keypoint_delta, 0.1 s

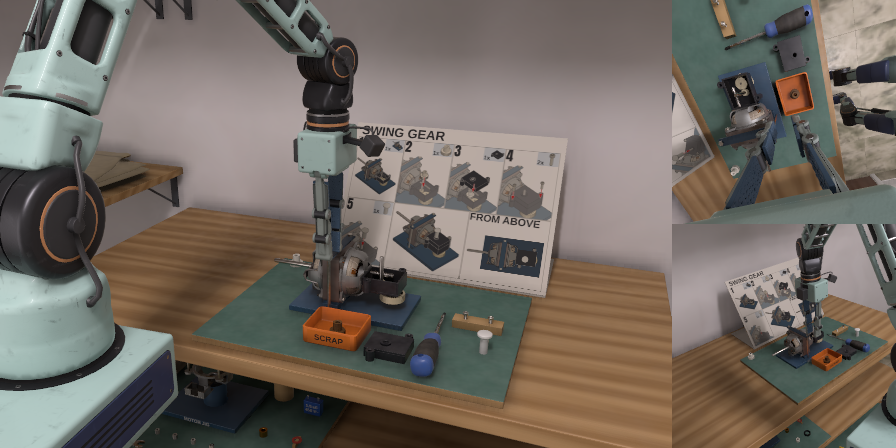R -10 379 970, 1 100 -1, -37 0 -93, 28. Base. Camera 533, 0 34 94, 100 0 0

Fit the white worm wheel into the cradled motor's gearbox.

R484498553500500499500500499 B500500500
